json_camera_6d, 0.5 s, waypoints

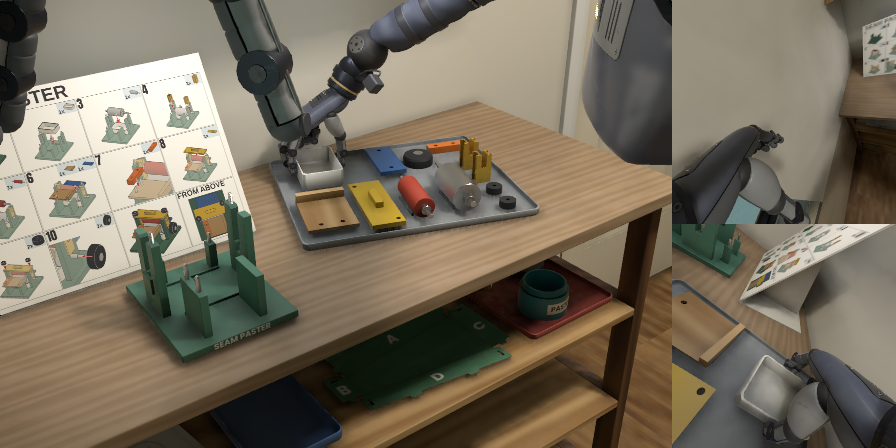R -34 -111 1422, 4 87 48, -97 15 -19, 73, tips 15 4 124, 23 92 126, 6 92 125, -10 40 66, -21 39 60. L -78 -44 303, 4 87 48, 99 2 -12, 96, tips 15 12 123, 21 -106 124, 4 -106 125, -13 -107 122, -28 -104 102. Base. Camera 619, -4 -87 -48
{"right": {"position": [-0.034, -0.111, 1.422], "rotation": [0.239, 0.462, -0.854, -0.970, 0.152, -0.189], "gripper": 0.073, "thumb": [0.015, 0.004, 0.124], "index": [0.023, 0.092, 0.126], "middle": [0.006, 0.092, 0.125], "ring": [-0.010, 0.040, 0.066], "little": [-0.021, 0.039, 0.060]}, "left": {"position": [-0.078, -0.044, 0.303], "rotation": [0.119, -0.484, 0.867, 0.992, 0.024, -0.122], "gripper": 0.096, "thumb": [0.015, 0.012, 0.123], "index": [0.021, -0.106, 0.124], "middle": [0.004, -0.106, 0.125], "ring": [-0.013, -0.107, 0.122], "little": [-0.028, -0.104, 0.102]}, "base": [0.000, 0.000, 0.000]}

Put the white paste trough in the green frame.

{"right": {"position": [-0.035, -0.128, 1.412], "rotation": [0.239, 0.462, -0.854, -0.970, 0.151, -0.189], "gripper": 0.056, "thumb": [0.015, 0.020, 0.124], "index": [0.024, 0.084, 0.127], "middle": [0.006, 0.083, 0.124], "ring": [-0.010, 0.040, 0.061], "little": [-0.020, 0.040, 0.055]}, "left": {"position": [-0.078, -0.044, 0.303], "rotation": [0.119, -0.484, 0.867, 0.992, 0.024, -0.123], "gripper": 0.096, "thumb": [0.015, 0.012, 0.123], "index": [0.021, -0.106, 0.124], "middle": [0.004, -0.106, 0.125], "ring": [-0.013, -0.107, 0.122], "little": [-0.028, -0.104, 0.102]}, "base": [0.000, 0.000, 0.000]}
